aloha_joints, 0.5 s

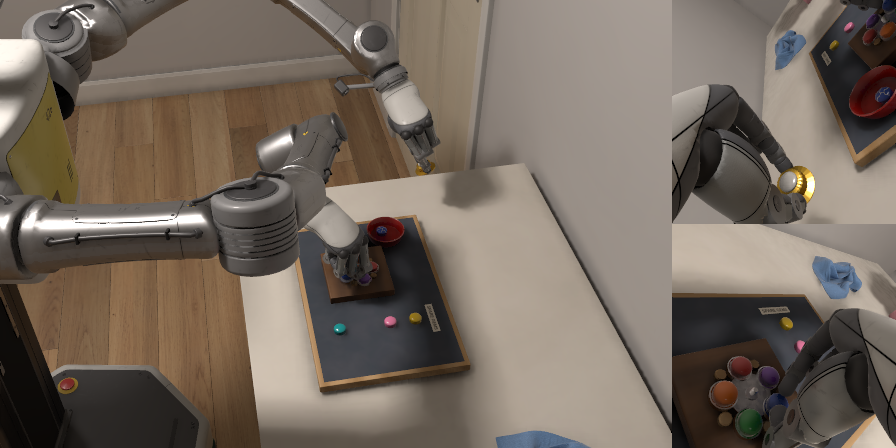R joints 94 25 -91 93 -115 98 -50, 585 -4 49, 4 -3 -100, 73 -68 5, 3, tips 17 37 122, 19 64 124, 7 48 68, -11 46 60. L joints 80 69 -99 87 -22 22 85, 723 225 106, 38 -11 -92, -27 94 -23, 11, tips 15 -30 134, 16 -68 136, 7 -48 68, -11 -46 60. Torso joints 633. Base. Camera 607 -1011 1082, -3 74 -68, 100 2 -2
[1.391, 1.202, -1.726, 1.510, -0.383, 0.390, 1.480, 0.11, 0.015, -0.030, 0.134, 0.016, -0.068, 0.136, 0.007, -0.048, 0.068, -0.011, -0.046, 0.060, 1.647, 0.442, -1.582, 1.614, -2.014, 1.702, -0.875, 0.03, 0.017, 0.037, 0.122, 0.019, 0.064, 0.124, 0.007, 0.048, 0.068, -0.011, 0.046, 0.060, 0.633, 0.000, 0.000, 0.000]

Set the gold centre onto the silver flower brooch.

[1.390, 1.201, -1.726, 1.508, -0.382, 0.392, 1.479, 0.00, 0.019, -0.042, 0.131, 0.018, -0.056, 0.132, 0.007, -0.048, 0.069, -0.011, -0.045, 0.061, 1.637, 0.438, -1.590, 1.612, -2.023, 1.695, -0.870, 0.00, 0.018, 0.045, 0.119, 0.020, 0.056, 0.120, 0.007, 0.048, 0.068, -0.011, 0.046, 0.060, 0.633, 0.000, 0.000, 0.000]
